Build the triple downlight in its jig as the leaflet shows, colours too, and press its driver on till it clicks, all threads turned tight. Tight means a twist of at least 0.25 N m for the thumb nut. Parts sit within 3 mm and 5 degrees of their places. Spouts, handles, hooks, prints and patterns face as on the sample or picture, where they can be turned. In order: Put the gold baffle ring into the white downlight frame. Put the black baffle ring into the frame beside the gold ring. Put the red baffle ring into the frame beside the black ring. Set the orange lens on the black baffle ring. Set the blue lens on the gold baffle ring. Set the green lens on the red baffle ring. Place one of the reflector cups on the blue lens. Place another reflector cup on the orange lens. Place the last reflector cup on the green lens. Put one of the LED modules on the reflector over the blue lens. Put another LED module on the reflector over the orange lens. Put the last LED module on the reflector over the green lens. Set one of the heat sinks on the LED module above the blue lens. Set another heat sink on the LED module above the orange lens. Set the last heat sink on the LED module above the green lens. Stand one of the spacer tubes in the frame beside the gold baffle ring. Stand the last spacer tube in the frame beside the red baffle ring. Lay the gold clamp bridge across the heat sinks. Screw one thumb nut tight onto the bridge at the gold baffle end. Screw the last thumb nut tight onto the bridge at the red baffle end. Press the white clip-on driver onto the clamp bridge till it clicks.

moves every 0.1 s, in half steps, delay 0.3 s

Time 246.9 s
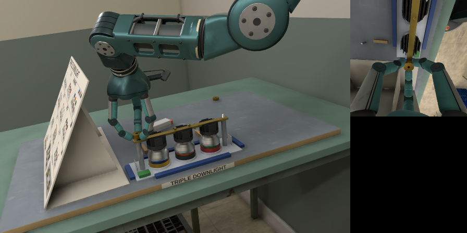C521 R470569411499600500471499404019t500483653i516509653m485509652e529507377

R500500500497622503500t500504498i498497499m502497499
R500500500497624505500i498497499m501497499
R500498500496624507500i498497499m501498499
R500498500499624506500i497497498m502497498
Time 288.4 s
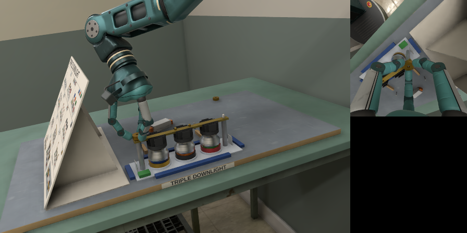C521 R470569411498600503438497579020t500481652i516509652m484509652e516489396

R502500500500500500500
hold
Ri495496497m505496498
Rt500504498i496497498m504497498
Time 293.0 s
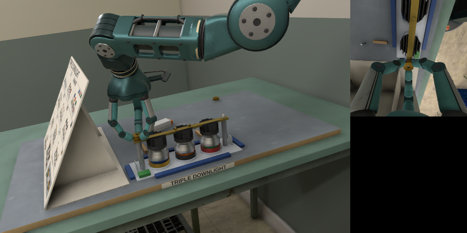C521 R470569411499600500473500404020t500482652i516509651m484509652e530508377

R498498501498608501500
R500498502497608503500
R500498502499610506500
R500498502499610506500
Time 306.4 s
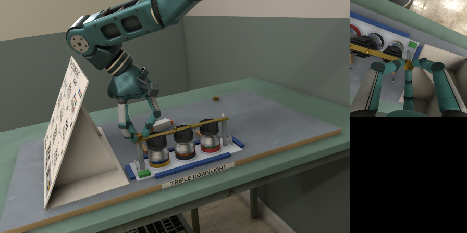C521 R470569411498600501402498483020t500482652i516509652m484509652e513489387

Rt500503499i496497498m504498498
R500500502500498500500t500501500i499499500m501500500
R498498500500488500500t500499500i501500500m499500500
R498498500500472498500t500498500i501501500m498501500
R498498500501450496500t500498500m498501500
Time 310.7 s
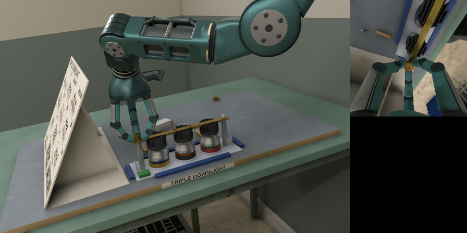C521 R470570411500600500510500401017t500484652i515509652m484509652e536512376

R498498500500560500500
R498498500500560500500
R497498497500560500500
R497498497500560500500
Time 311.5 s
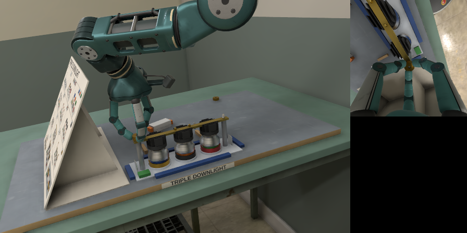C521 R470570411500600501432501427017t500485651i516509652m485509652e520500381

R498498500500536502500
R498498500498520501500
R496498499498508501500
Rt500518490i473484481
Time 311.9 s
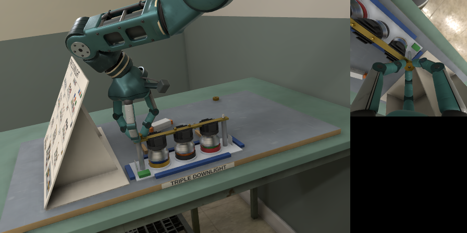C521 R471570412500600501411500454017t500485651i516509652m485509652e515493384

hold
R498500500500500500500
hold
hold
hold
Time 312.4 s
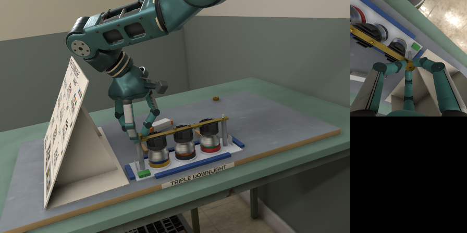C521 R471570412500600500410500457017t500486651i517510652m485509652e515492385

R500500500500500500500
hold
Rt500517491i472484481m527486483
Rm527487483
R500500500500500500500m527487483
Rm527487482
Ri471484480m527487482
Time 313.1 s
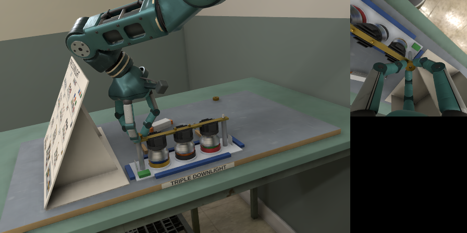C521 R471570412500600500410500456017t500487651i517510652m485508652e515492385

Rm527487482
Ri471484480m527488482
Rt500509496i483490491m516493492
Rt500501500i498499500m502499500
Rt500499500i501500500m499500500
Rt500499500i501501500m499501500
Rt500498499i501501499m499501499
Rt500498499i501501499m498501499
Rt500491500i505503500m494503500
Rt500491501i505503500
Ri503502500
Ri499500500
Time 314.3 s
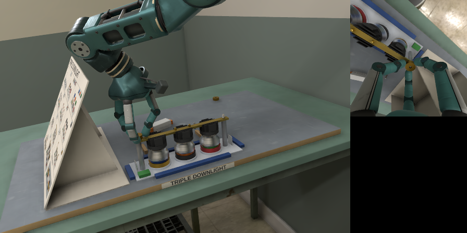C521 R471570412500600501410500456023t500483651i520512652m483510652e515492385

hold
R497498497500502502500
R495498497
hold
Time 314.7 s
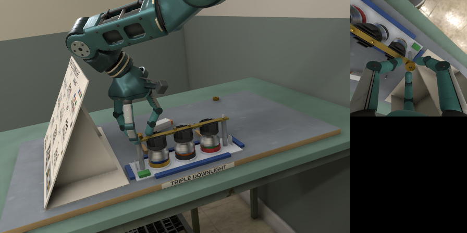C521 R471570412500600501410500456035t500475652i523513652m478513652e515492385

hold
hold
Rt500501500i497498499m502499499
R500498500500496502500t500504499i493496498m507496498
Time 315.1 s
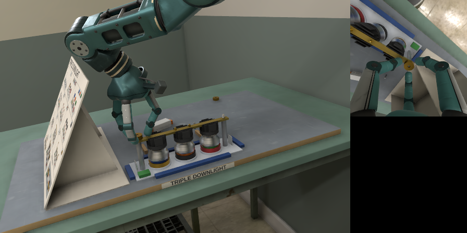C521 R470570411499600500410500457034t500475652i522513652m478513652e515492385

R500498500500488500500t500501500i498499499m502499499
R500498500500478498500t500499501i502501501m499501501
R498496500500460498500
R499496498500440500500
R500498498500422500500
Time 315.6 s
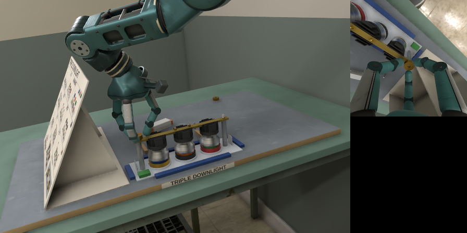C521 R470569411500600500413500450029t500477652i519511652m481511651e516494384

R500500498500410500500
R500500500500404500500
R502500500502404500500
R502500500502414500500
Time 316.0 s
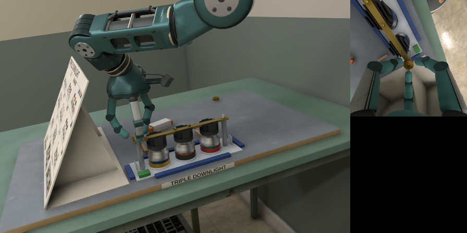C521 R470569411500600500450500413033t500475653i522512653m478512653e524503379

R502502500500426500500
R501504502500446500500
R500504500500464500500
R500502500500482500500
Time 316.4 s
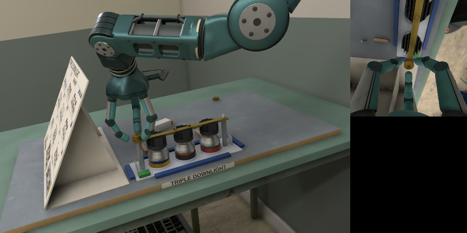C521 R470569411500600500511500401033t500475653i522512653m478512653e535512376

hold
hold
hold
hold
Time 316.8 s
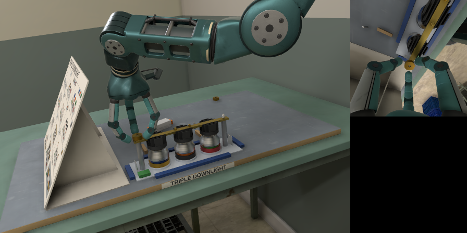C521 R470569411500600500527500404033t500475653i522512653m478512653e538513376

R500502498
hold
R500502500
hold
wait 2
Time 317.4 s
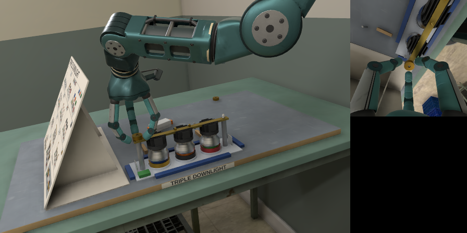C521 R470570411500600500527500404033t500475653i522512653m478512653e538513376

Rt500506500i495497500m504497500
hold
Rt500506500m505497500
R500500500t500506500i499500499m505497500
R500500500500502502500m505497500
R500500500500506502500t500504498i494496497m504498498
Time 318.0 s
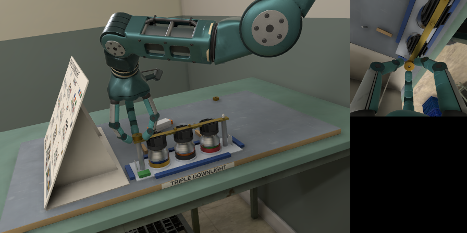C521 R470570411500600500527500404025t500481653i519511653m482510653e538513376

R500502500500512500500t500511494i484491492m513493492
R500500500500516498500t500514492i480488490m517490489
R500498500500526500500t500514492i481489490m517490489
R500498500500536500500t500514492i481489489m518490489
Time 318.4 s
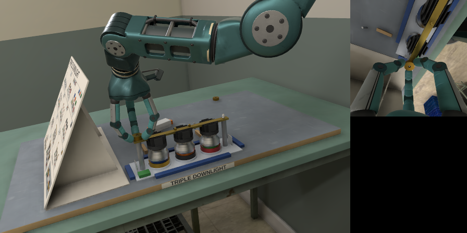C521 R470570411499600500522500403019t500483652i517510652m485509652e538513376

R500498500500548500500t500516492i479488488m519489488
R500498500500556500500t500518491i477487486m522487486
R500498500500558500500t500520489i474485483m524486483
R499498498500558500500i472484481m525485482
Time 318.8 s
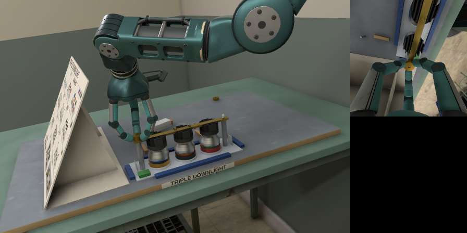C521 R470570411500600500498500400018t500484652i516509652m485508652e533510376

R499500496500560500500
R499498498500560500500
R499498498500560500500
R498498500500560500500m524486483
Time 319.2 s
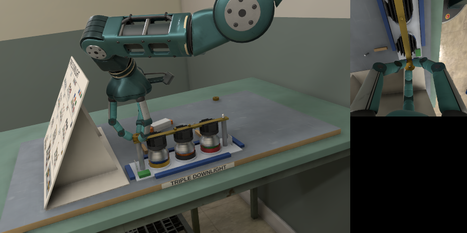C521 R470570411500600500458500409017t500485651i516509652m486508651e526505378

R499498498498560500500
R500498498498558500500m522487485
R500498498498548501500m521488486
R500498498500536502500
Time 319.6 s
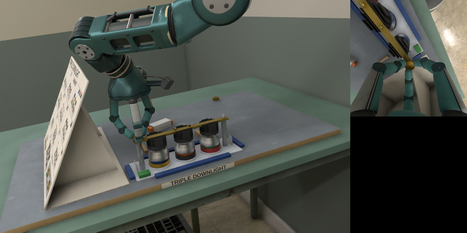C521 R470570412500600501424500435017t500484651i518510652m488507650e518497382

R500498500500520502500
hold
hold
hold
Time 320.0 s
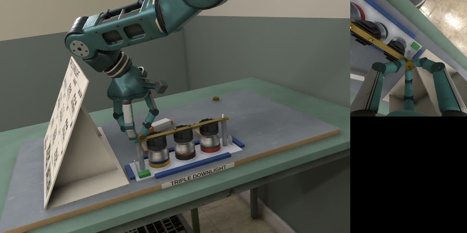C521 R470570411499600500410499456017t500484652i517510652m487508651e515492384

Rt500511495i485491492m512493494
Rt500501500i499500500m501500500
Rt500499500i501500500m499500500
Rt500499500i501501500m499501500
Rt500499499i501501499m498501499
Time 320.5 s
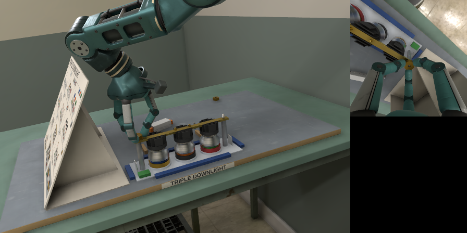C521 R470570411499600500410499456019t500483652i517510653m486508651e515492385

Rt500498499i502501499m498501499
Rt500494499i505503499m494503500
Rt500493500i504502500m494503501
Rt500495501i502501501
Rm497502501
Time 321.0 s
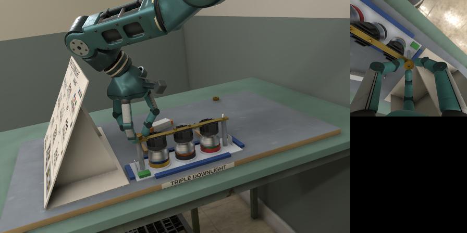C521 R470570411499600500410499457026t500479652i520512652m483510651e515492385

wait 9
R500502500
hold
hold
Rt500503500i497498500m502499501
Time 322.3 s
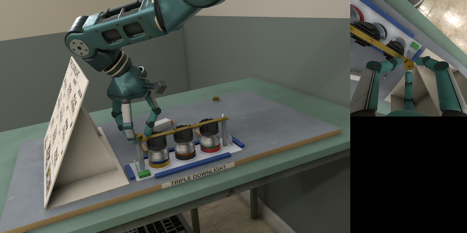C521 R470570411499600500410499457035t500474653i522513653m478513652e515492385

Rt500509500i495497500m506496501
Rt500511500m509495500
R500500500500502500500t500506500i495497500m505497500
Rt500501500i495497500m505497500
R498500500500504502500t500510495i486492493m512493493
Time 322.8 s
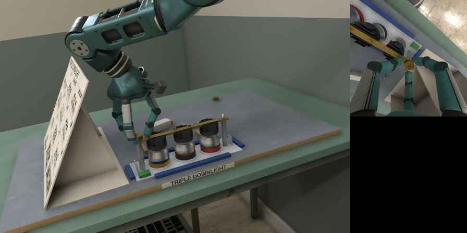C521 R470570411499600500410499457027t500479653i520511653m481511653e514492385

R498500500500508502500t500519489i476486484m523487484
R500500500500512500500t500520489m521488485
R500500498500520500500t500518491i479488487m518489488
R500498498500526502500t500521489i475485483m522487485
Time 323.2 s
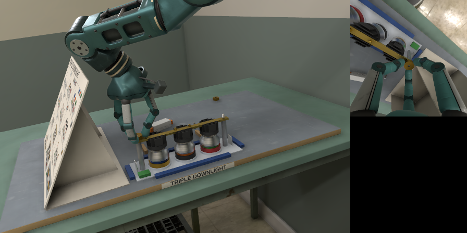C521 R470570411499600500409499459019t500482653i517510653m486508652e514492385

R500498498499526504500t500523487i471483479m525486482
R501498496497522503500
Rt500523487i471482479
R499498498500504500500
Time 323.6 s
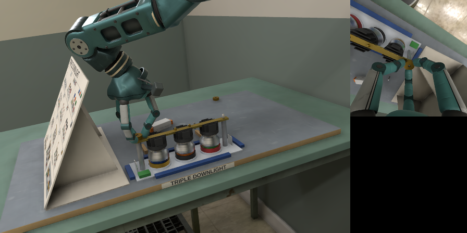C521 R470570412498600500404498473017t500483652i517510652m488507651e513490387

R499498498
R499498498500502500500
hold
hold
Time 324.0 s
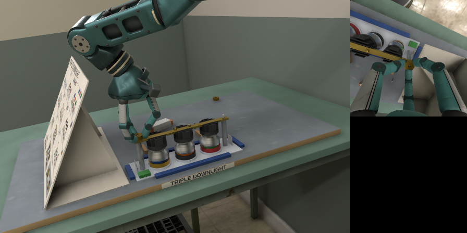C521 R470570412497600500402497480017t500483652i517510652m488507651e513489387

Rt500518491i477486486m519489488
Rt500506497i492495496m507496496
Rt500499500i501500500m499500500
Rt500499500
Rt500499500i502501500m499501500
Rt500499500i502501500m499501500
Rt500495500i505503500m494503500
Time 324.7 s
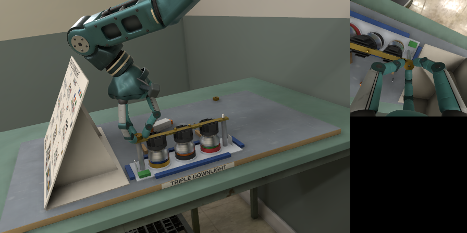C521 R470570411497600500402497481022t500480653i518511653m485509652e513489387

Rt500493500i504502500m492504500
hold
Rt500498500
hold
hold
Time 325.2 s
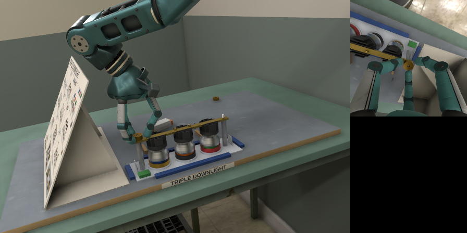C521 R470570411497600500402497481034t500474653i522513653m479512652e513489387

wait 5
Rt500501500i499499500m501499501
R500498500500496500500
R500498500500486500500m501499500
R500498500500474498500
R500498500503454497500
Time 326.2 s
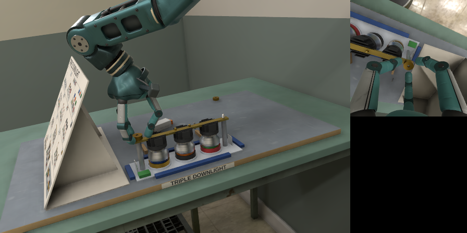C521 R470569411497600500402497480034t500475653i522513653m478513653e513489387

R498498500503432497500
R500498498502410499500
R500498498500398498500
R504500499500404498500
